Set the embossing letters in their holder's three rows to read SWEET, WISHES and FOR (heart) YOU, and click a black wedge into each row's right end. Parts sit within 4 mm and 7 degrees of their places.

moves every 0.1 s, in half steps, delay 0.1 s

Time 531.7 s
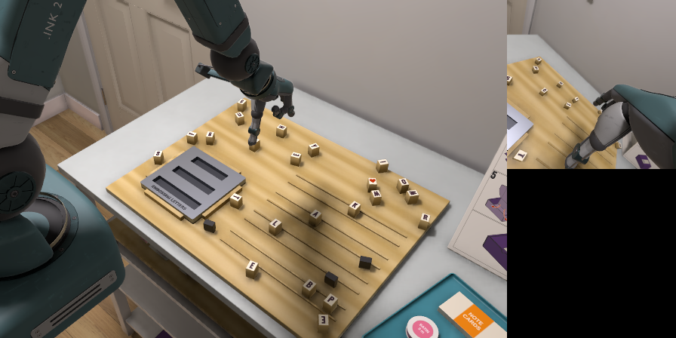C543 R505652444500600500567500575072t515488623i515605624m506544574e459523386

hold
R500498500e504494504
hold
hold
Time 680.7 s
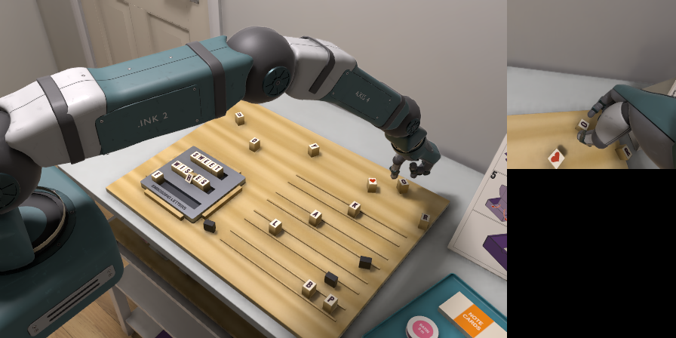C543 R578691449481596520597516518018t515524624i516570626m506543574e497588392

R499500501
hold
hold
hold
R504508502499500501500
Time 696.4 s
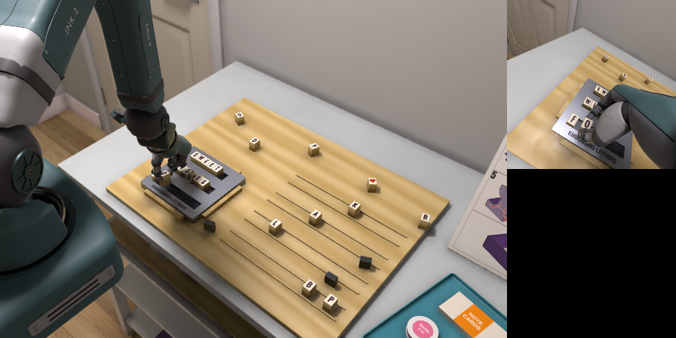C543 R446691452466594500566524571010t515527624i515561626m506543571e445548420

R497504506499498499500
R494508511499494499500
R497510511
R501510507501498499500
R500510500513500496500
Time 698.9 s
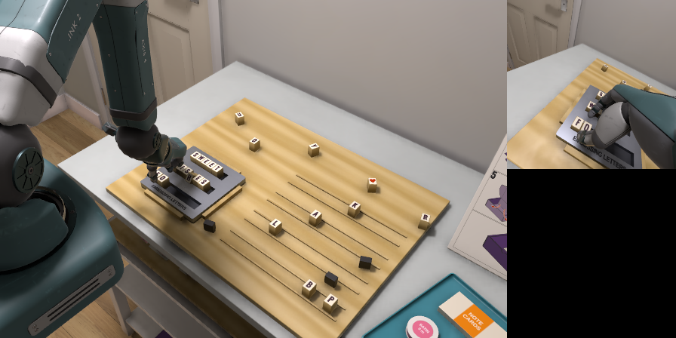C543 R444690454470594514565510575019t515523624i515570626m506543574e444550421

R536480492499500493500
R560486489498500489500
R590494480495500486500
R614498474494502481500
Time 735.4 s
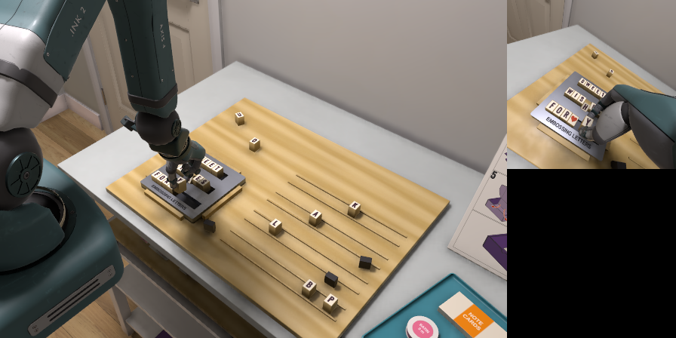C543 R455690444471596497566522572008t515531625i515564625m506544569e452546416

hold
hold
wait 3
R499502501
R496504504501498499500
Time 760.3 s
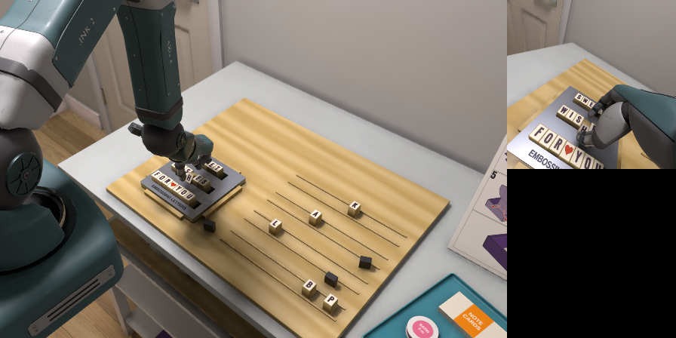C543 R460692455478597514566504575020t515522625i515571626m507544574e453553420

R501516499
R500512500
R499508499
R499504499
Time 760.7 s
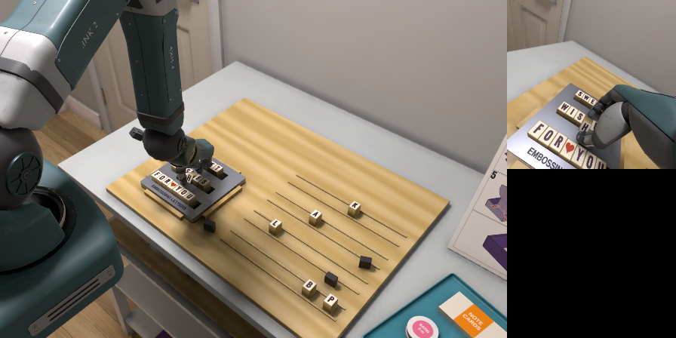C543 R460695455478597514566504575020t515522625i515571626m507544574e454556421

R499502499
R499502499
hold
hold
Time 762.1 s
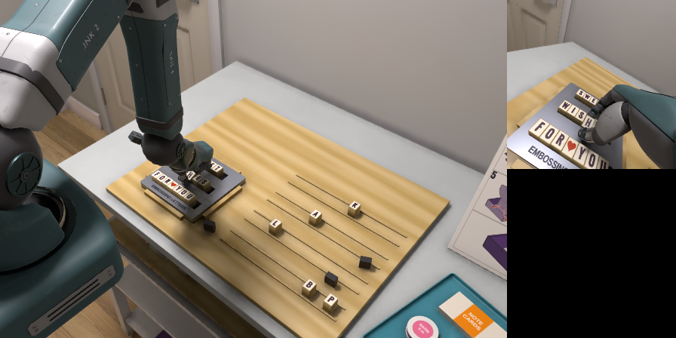C543 R460696455479596516566502575011t515529625i515567626m507544574e454557421

R500500500491500502500t500501499i501493499m500500497
R501498501484500506500t500503500
R501496504478500509500t500503500i500495500
R501496504474498510500m500500499
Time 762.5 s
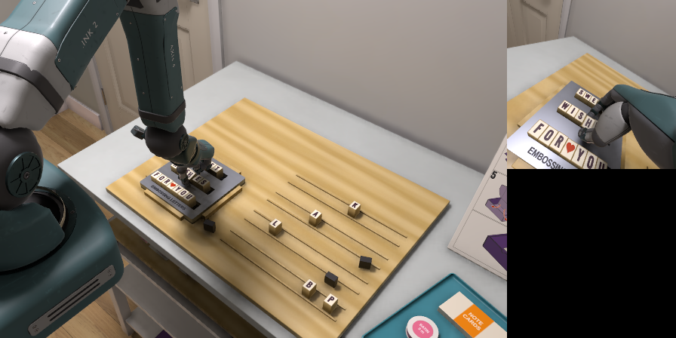C543 R460695455475597506566512574011t515528625i516565626m507544571e453554420

R501496504473498509500i500496499
R503498506477498507500
R501498501486498505500
hold
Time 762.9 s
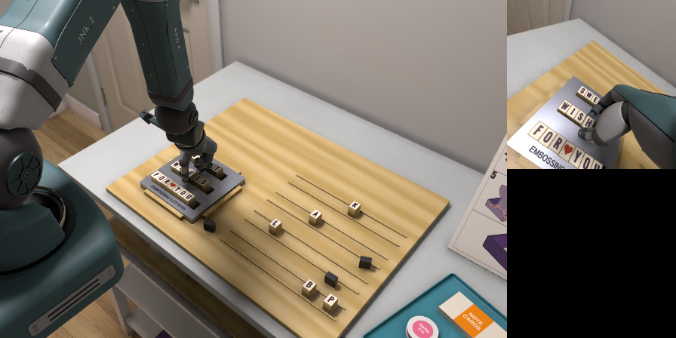C543 R460695455470595490564528572011t515528625i515565626m507544571e453552419

hold
R500500500
hold
hold
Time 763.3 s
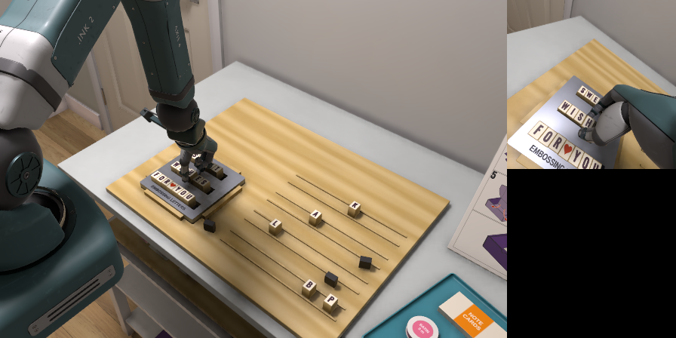C543 R460695455470595490564528572011t515529625i515565626m507544571e453552419

Ri500496499
Rt500501500i500499500
Rt500499500i500501500
Rt500496500i500503500
Ri500503500
hold
Rt500499500
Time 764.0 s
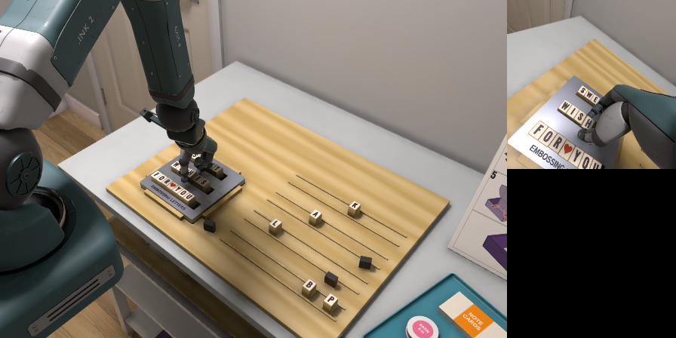C543 R460695455470595490564528572015t515525625i515567626m507544571e453552419

Ri500503500
Rt500501500
hold
hold
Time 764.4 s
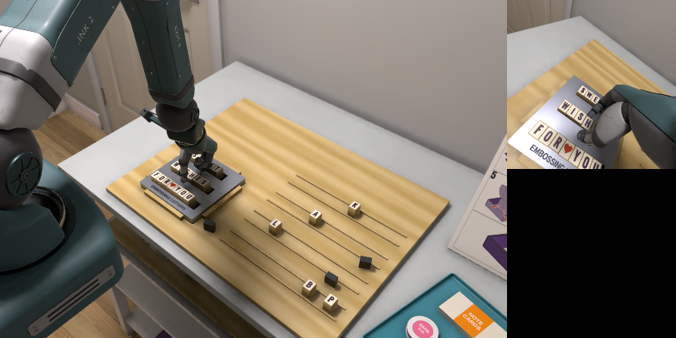C543 R460695455470595490564528572016t515525625i515568626m507544570e453552419

Ri499503500
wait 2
Rt500498500i500504501
Ri500505501
R500490500
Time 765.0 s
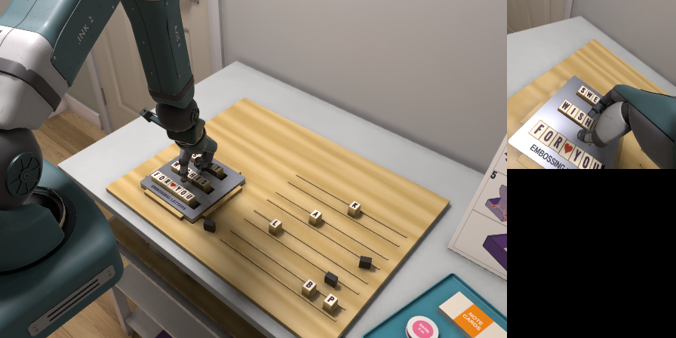C543 R460694455470595490564528572018t515524625i515570626m507544570e453551419

R500470500
R503460497500502500500i500500499m500500501
R509466492500504500500i500497499m500500502
R526480481503510500500i500496499m500500503
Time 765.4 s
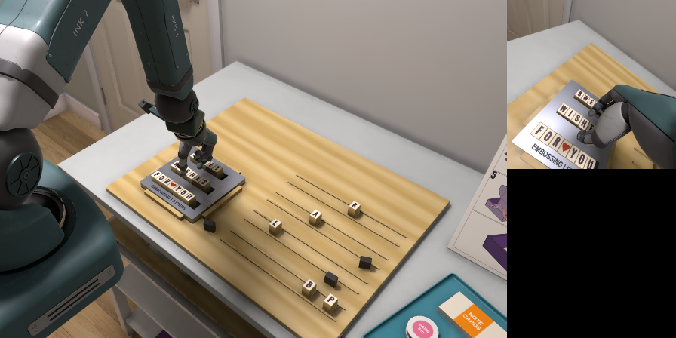C543 R461688454469595491565528571020t515524625i515573626m507544571e452545415

R550488468506520500500
R574492448508530500500
R598496429510540499500
R611500420511544498500m500500501
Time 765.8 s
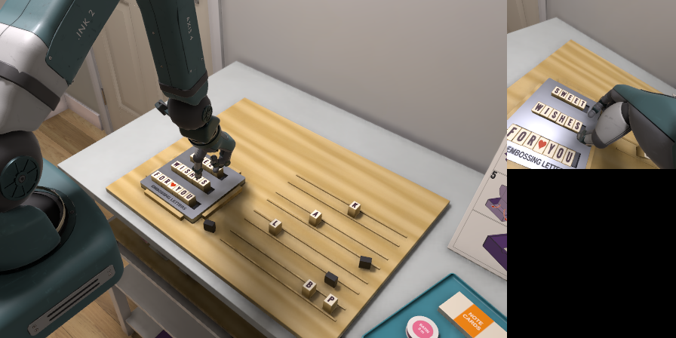C543 R476686445469595503579524557018t515524625i515570625m507544573e462543409

R615502419511546498500
R615504419511546498500
R616504416512546495500
R617502415512544495500
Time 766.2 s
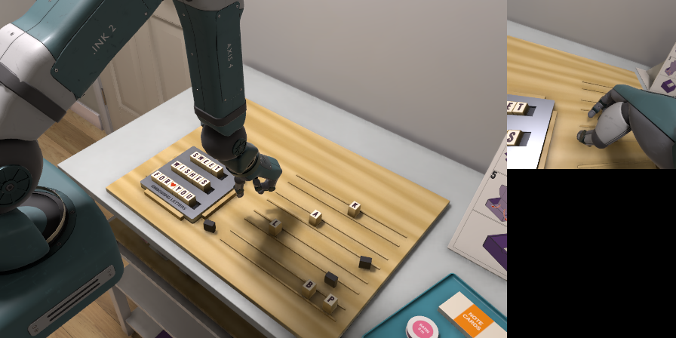C543 R499686429475594521594518529018t515524625i515570625m507544574e477545398

R617502415512544495500
R616502416512542492500
R616502416512540492500
R616502416512540492500
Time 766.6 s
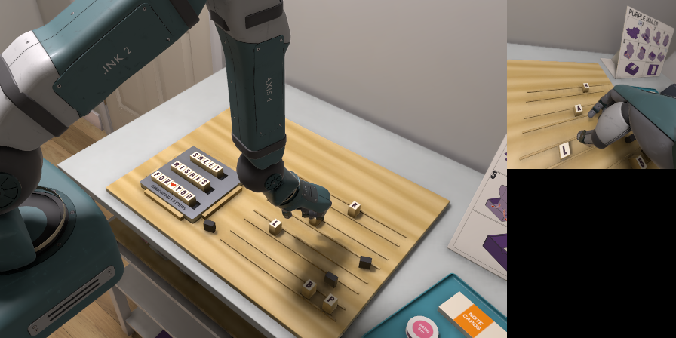C543 R524686413488593535599513499018t515524625i515570625m507544574e490548384

R614502414512538492500
R600506425509532492500
R572512445506522495500
R544514465503512497500
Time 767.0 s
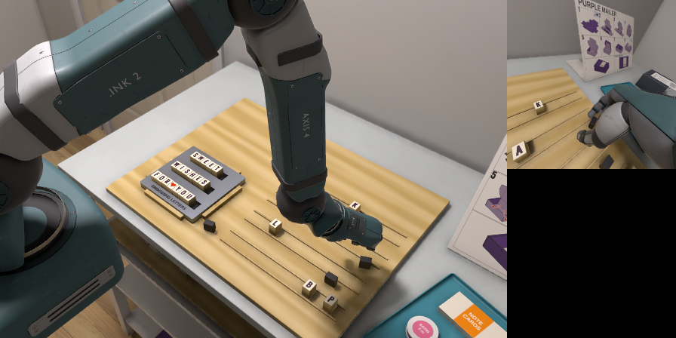C543 R545688399501590543597510477018t515524625i515570625m507544574e497553373

R519514482500506497500
R507516493
R502520496
R500516497
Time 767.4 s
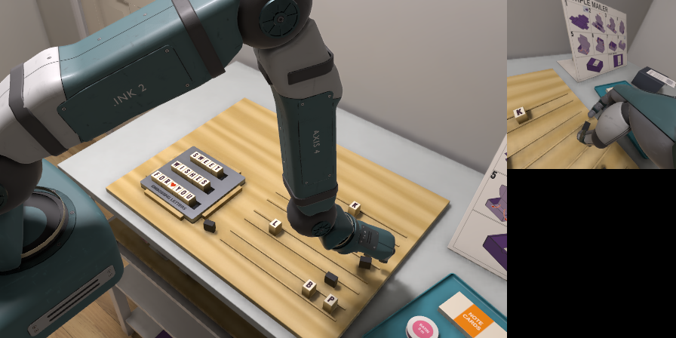C543 R547691397503590544596509475018t515524625i515570625m507544574e499557372

hold
R500502500500500500500
hold
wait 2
R504506499501502499500
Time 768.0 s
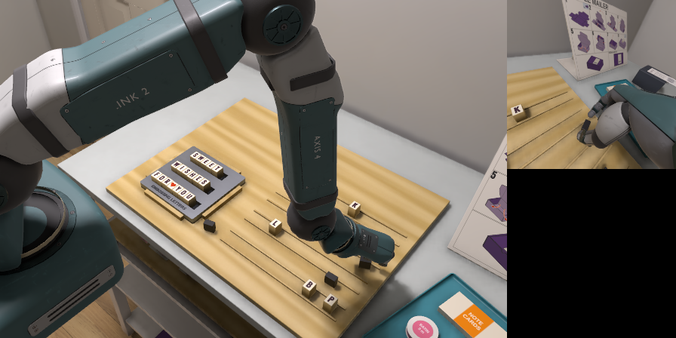C543 R547692396503590544596509475018t515524625i515570625m507544574e500558372

R507514499503504500500
R506520497503504500500
R501520499
R500516500
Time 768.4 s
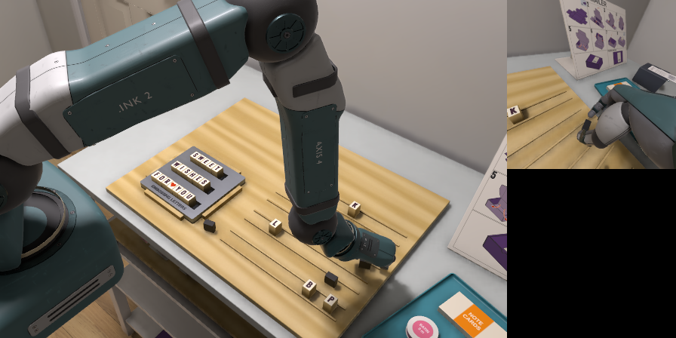C543 R548696396505589545596509473018t515524625i515570625m507544574e501562372

R500510500
R500506500
hold
hold
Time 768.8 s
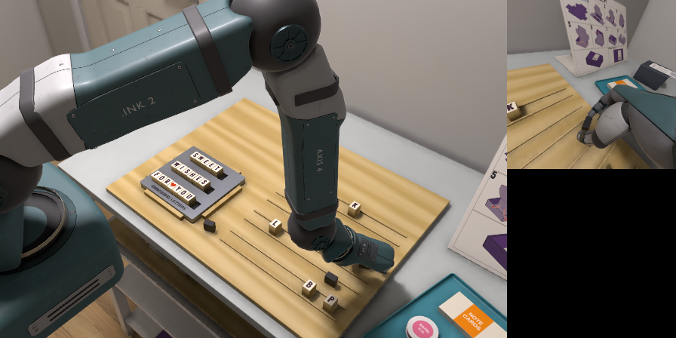C543 R548698396505589545596509473018t515524625i515570625m507544574e502563372

Rt500505500i500495500
hold
Rt500505500
Rt500505500i500495500
Rt500505500i500495500
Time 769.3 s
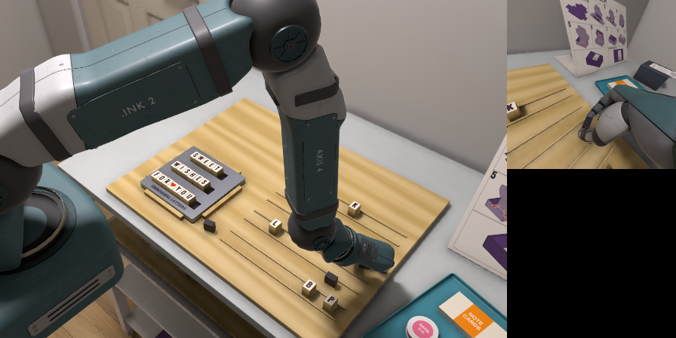C543 R548698396505589545596509473011t515529625i515566625m507544574e502563372

hold
Rt500503499
Rt500504498i501496498m500500497
R500498500t500506498i501494498
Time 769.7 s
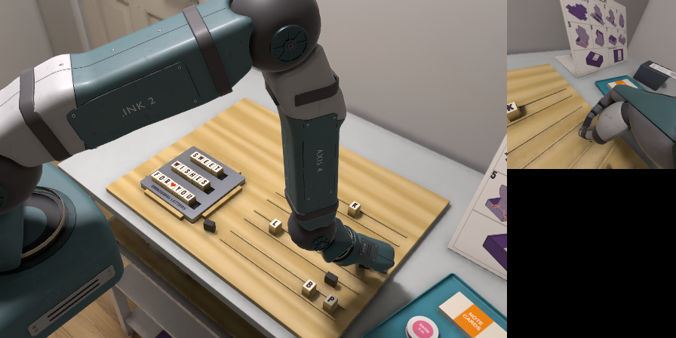C543 R548697396505589545596509473009t515530625i515564626m507544574e502563372

R500484500m500500497
R500466500m500500497
R497450503496494501500
R491444508490488501500
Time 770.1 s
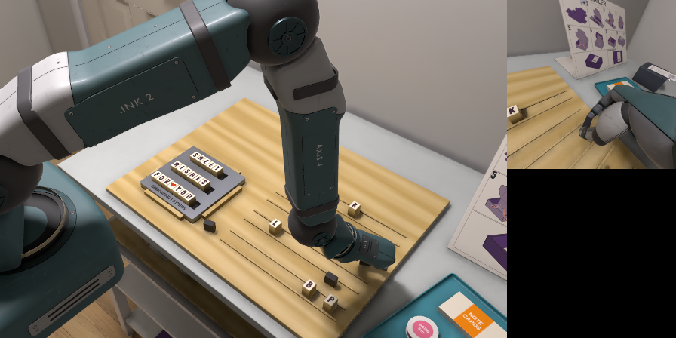C543 R548693396504589545596509473008t515531624i515564625m507544570e499557372

R482454519481474503500
R473470533471458504500
R461484546460438507500
R452494555453424508500
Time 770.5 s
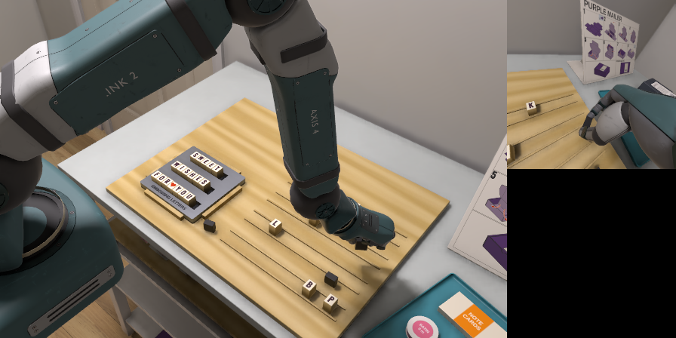C543 R543684400493596528600508496008t515531624i515564625m507544569e493548375

R449498557453416508500
R448498559456414508500
R444500557460412507500
R444500557463412507500
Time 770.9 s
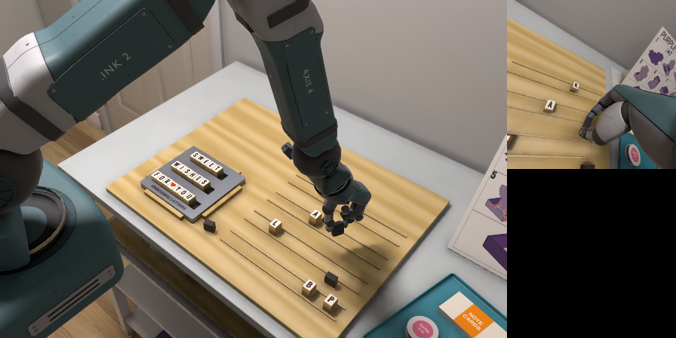C543 R532684410483598486583522551008t515531624i515564625m507544569e488545384

R444500554466410507500
R442500553467410508500
R441500551470408509500
R441502551473408509500
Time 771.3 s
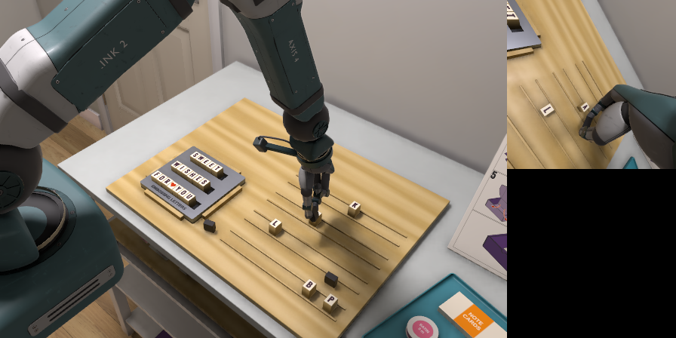C543 R521684420499589455533543584008t515531624i515564625m507544569e482546394

R441502548474408510500
R441500546477408513500
R443500544478406515500
R441500543481406515500
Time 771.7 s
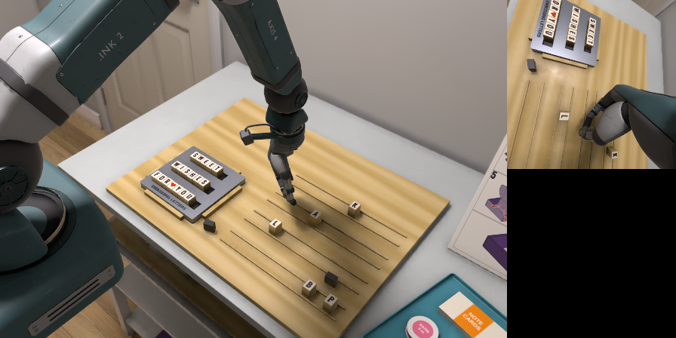C543 R509683430527581448470558575008t515531624i515564625m507544569e474549404

R443498541482406516500
R444498540482408519500
R446498539485408522500
R449498539486408523500
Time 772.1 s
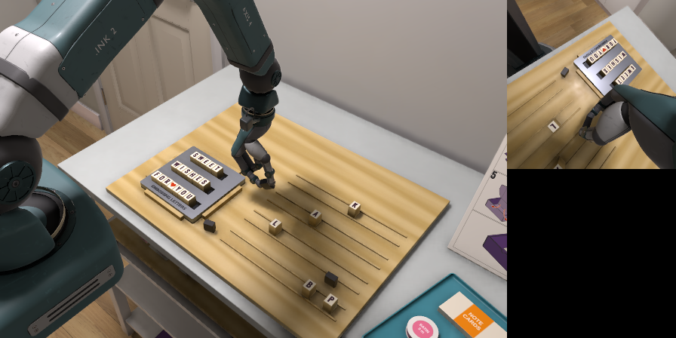C543 R497683440548580465424558528008t515531624i515564625m507544569e466553412

R449498539486408526500
R449498542487408531500
R449498542487410533500
R453502540489416535500
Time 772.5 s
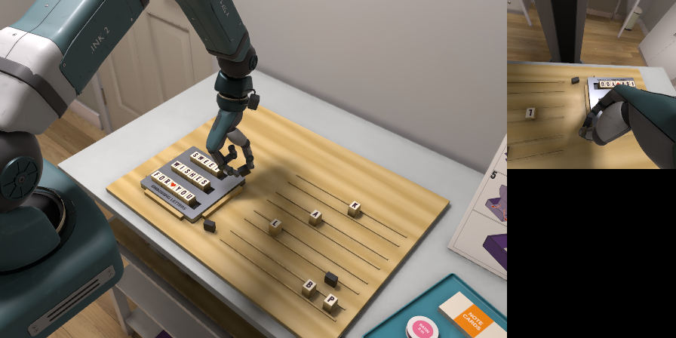C543 R486683450546588491415540465008t515531624i515564625m507544569e459558419

R465510532492436529500
R478520520495458521500
R490528509498478510500
R496530504500492503500
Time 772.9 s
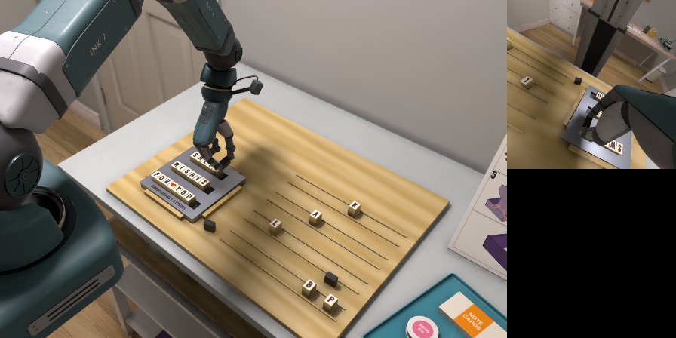C543 R478686456529596501432522430008t515531624i515564625m507544569e456566423

R499528501
R501522499500500500500
R501512499t501506499m500500499
hold
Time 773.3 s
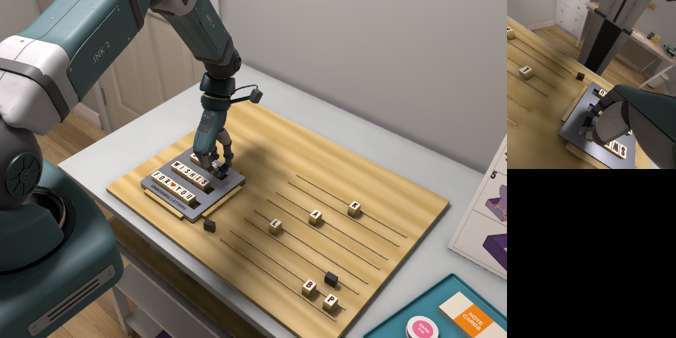C543 R478692456528596502433521429008t515531624i515564625m507544569e457570424

hold
hold
hold
R500504503503502497500
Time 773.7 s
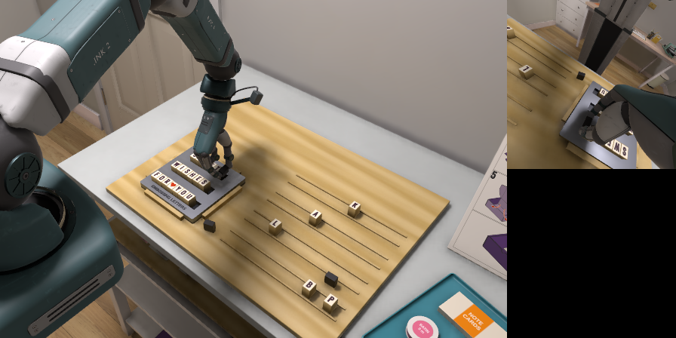C543 R478692456529596502433521429008t515531624i515564625m507544568e456570424

R498508504504504496500
R497508503503502497500
R497508500
R494506497
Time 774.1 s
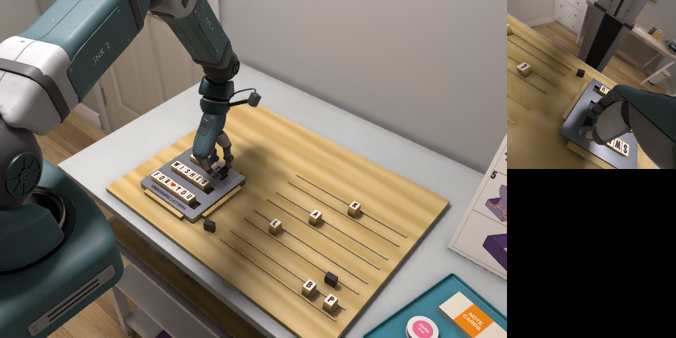C543 R477693457531595504432524430008t515531624i515564625m507544568e456570425

R494504497497500500500
R500506503487502504500
R504510510476502509500
R502510511476500509500
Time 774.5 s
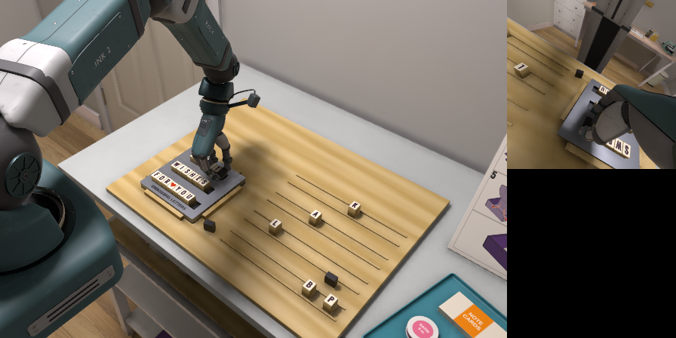C543 R477695457528596494431516429008t516531625i515564625m507544568e456578426

R498508510481500506500
hold
hold
R501500501
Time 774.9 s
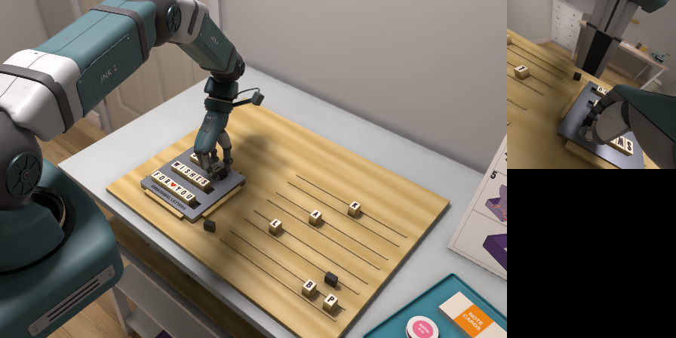C543 R476696458525596486431508428008t516531625i515563625m507544568e456586427

R501500501500500500500
hold
hold
Rt500504499i500496499
Rt500501500i500499500
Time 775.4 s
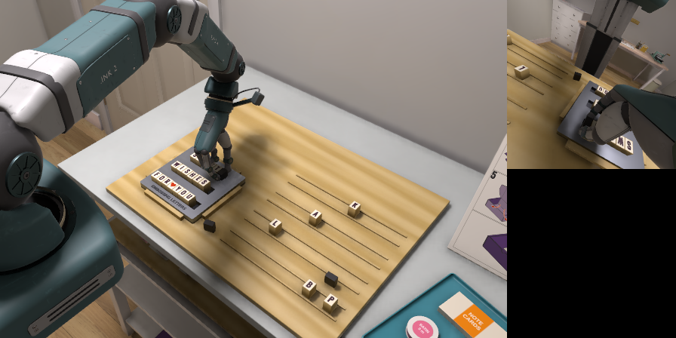C543 R477696459525596486431508428008t516531625i515563625m507544568e456586427

Rt500499500i500501500
Rt500497500i500503500
Rt500495500i500505500
Rt500494500i500507500m500500502
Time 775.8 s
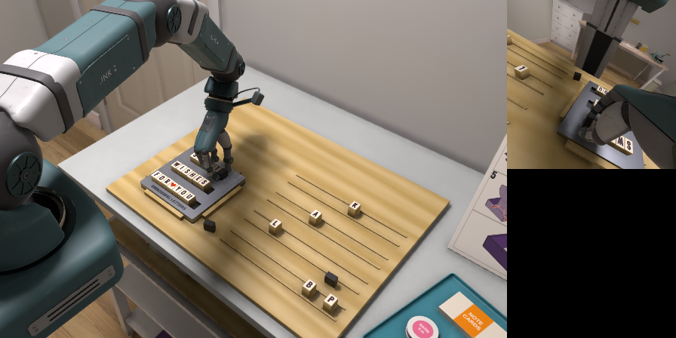C543 R477696459525596486431508428011t515528625i515565625m507544568e456586427

Ri500507500m500499503
Rt500498500i500506500m499500505
R500496500i500505500
R499478499
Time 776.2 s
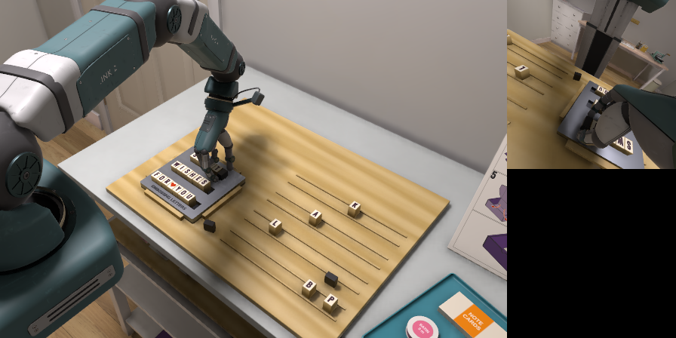C543 R477696459525596486431508428019t515523625i516572625m506543572e456586427

R500458497501502499500i500499500m500500501
R499456493503510492500i500496500m500500501
R496466487505522482500
R493480477508538471500
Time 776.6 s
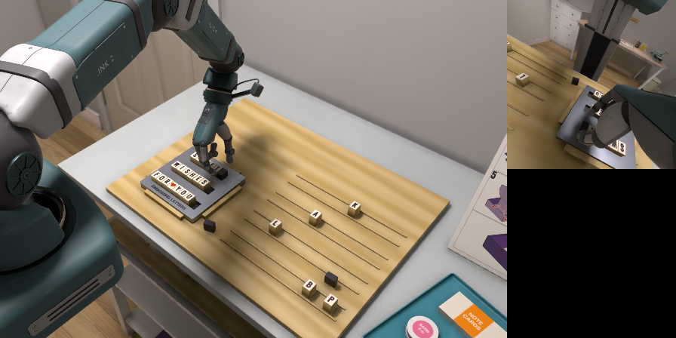C543 R476688457529595487428512432019t515523625i516572625m506543574e455574426

R492490467514552462500
R492498461519566458500
R493502457523578457500
R495502456524584461500
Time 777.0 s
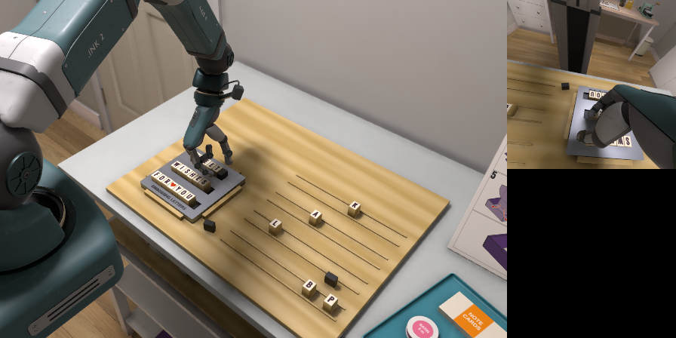C543 R475686450548586480414541470019t515523625i516570625m506543574e454559422

R496502457526586466500
R498502459528588472500
R498500459531588477500
R498500459532588482500
